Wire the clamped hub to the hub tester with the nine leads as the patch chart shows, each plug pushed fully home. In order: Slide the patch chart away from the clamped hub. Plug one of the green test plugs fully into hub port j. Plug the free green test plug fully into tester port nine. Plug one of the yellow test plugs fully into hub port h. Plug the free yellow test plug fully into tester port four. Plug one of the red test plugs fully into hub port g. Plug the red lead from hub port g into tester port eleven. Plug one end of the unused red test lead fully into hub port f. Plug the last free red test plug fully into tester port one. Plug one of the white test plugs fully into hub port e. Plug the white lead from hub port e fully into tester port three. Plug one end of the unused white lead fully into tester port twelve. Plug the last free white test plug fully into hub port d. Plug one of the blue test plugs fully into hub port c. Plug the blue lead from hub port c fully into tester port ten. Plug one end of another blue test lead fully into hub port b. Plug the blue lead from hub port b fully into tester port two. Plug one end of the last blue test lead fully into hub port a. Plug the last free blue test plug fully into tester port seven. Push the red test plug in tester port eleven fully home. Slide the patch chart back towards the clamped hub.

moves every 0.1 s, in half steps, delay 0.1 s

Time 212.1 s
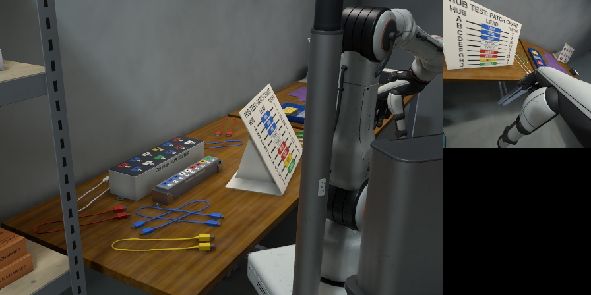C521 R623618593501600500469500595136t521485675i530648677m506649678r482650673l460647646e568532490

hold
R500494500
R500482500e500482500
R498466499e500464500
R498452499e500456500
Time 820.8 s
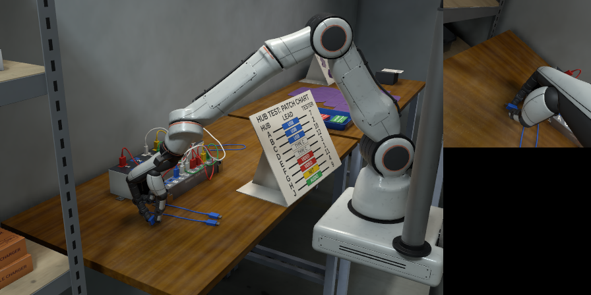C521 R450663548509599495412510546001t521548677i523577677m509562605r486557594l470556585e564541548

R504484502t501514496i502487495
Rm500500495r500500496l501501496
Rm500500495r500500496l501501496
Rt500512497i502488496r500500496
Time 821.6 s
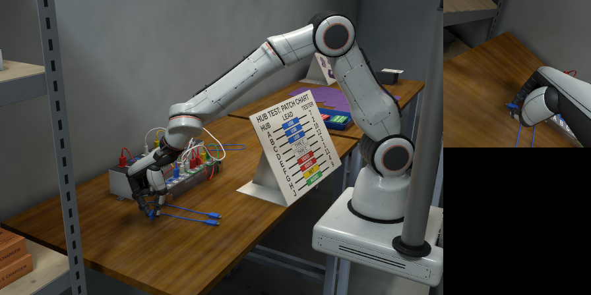C521 R450658550508600495412509547000t519549676i524575677m509562594r486558583l470558575e566539549

R458438563510510512500t501517495m500501496l500501497
R445438579508516509500
R441440584507520503500t501516495m500502498r500502499l500501499
R438442584513518498500
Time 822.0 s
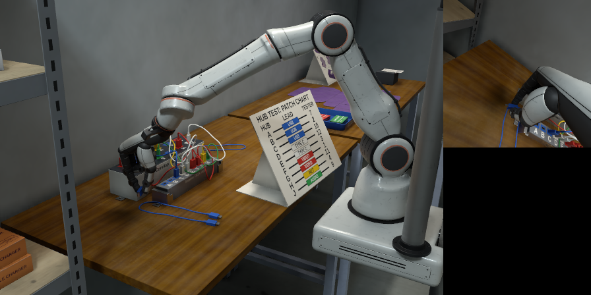C521 R438645566502600500417502556000t519550676i524575677m509563590r486559580l469559573e563541552

R441450577519514492500
R459476553516510492500t501516495r499502499
R478502529511504495500
R493506512
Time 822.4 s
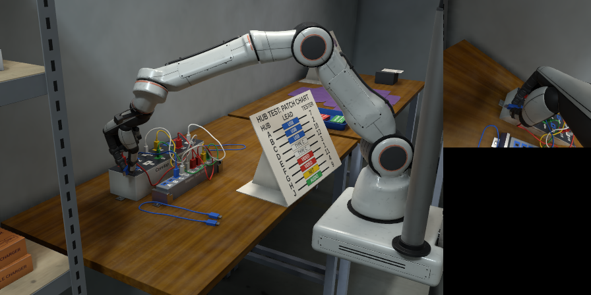C521 R429639579508599509422500563000t518550676i524575677m509564589r485561580l469560572e553548553

R499500503504500502500
hold
hold
R502508499503506501500
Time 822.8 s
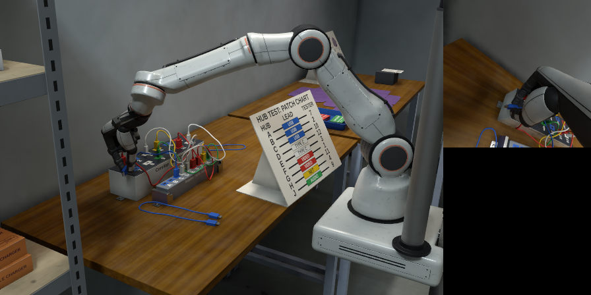C521 R428639579507599511422499563000t518550676i524575677m509564589r485561579l469560572e553548553

R503518498504512502500
R503522498502514503500t500516495
R503520501501510504500
R503520501498504504500
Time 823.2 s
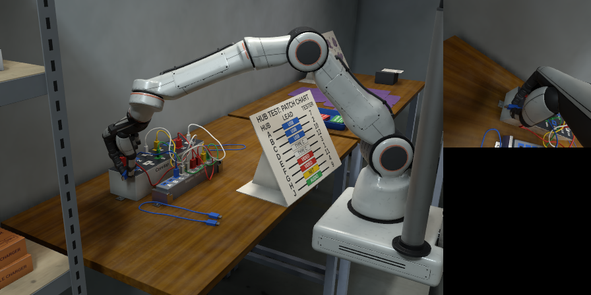C521 R428644579506599512428496569000t517550676i524575677m509564589r485561579l469560572e551550552

R506518501495502503500
R505520504495502503500
R506516506493500504500t506515496
R507514507492500505500
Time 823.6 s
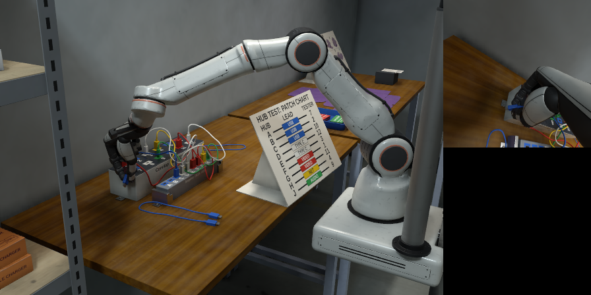C521 R428648579503600508429497570000t514551675i525574676m509564589r485561579l469560572e551550553

R507512507492500505500
R507514507492500505500
R506510506492500505500t508517495i501488495
R503508501
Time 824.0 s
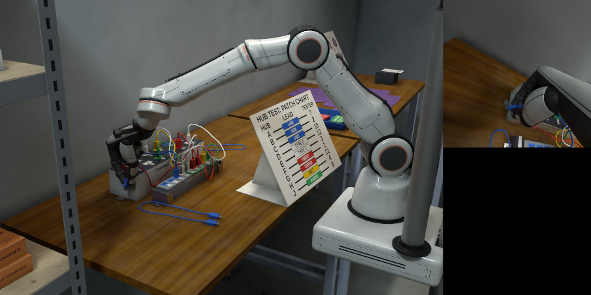C521 R428650579499600502429498570000t515550676i525574676m509564589r485561579l469560572e552549554

R498504494
R495500489
R494494487
R495474489
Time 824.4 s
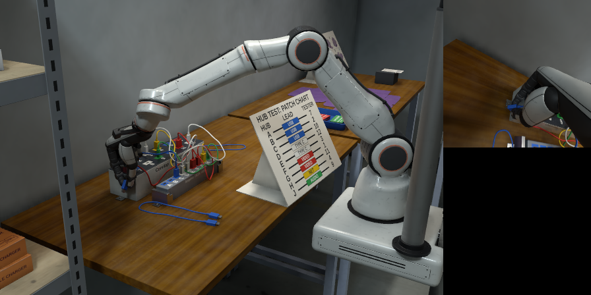C521 R427651577499600501429499570000t515550676i524574676m509564589r485561579l469560572e551549554

R498452494
R504428502502500499500
R508412509507500496500
R515404523517498489500
